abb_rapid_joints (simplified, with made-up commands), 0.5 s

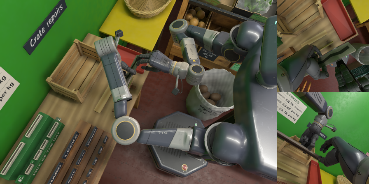R joints 19 62 -96 132 -23 -115 77, 434 -51 1106, 71 -4 -71, 71 -3 71, 17, tips 16 32 123, 23 64 125, 6 65 125, -10 40 65, -22 39 59. L joints 7 88 -75 58 94 -107 57, 467 -4 1063, -77 -9 -63, -64 1 77, 21, tips 17 -22 107, 17 -71 108, 7 -45 63, -10 -43 56, -22 -42 51. Torso joints 610. Camera 327 400 1883, 9 -38 -92, -93 -36 6
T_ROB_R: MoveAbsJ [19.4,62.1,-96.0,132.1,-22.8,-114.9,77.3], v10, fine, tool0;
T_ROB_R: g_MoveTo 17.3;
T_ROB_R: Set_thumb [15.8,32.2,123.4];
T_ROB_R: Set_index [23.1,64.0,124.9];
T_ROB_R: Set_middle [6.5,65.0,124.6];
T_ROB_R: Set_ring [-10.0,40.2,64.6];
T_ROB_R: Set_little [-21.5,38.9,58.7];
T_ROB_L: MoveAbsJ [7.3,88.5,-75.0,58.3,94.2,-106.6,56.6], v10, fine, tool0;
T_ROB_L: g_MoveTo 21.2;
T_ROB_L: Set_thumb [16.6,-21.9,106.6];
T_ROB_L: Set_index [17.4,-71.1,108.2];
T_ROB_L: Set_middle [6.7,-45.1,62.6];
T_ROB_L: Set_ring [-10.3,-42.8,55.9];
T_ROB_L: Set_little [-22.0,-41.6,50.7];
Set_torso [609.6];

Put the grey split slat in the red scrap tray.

T_ROB_R: MoveAbsJ [21.1,60.3,-97.1,131.1,-24.8,-112.4,76.9], v20, fine, tool0;
T_ROB_R: g_MoveTo 20.7;
T_ROB_R: Set_thumb [14.8,31.4,124.5];
T_ROB_R: Set_index [23.4,63.1,125.1];
T_ROB_R: Set_middle [6.5,62.2,125.3];
T_ROB_R: Set_ring [-10.1,40.2,65.8];
T_ROB_R: Set_little [-21.4,39.0,59.6];
T_ROB_L: MoveAbsJ [7.4,88.4,-75.0,58.4,94.1,-106.5,56.6], v10, fine, tool0;
T_ROB_L: g_MoveTo 6.3;
T_ROB_L: Set_thumb [18.0,-31.4,102.3];
T_ROB_L: Set_index [18.5,-62.2,105.5];
T_ROB_L: Set_ring [-10.7,-42.3,55.7];
T_ROB_L: Set_little [-21.3,-40.8,51.3];
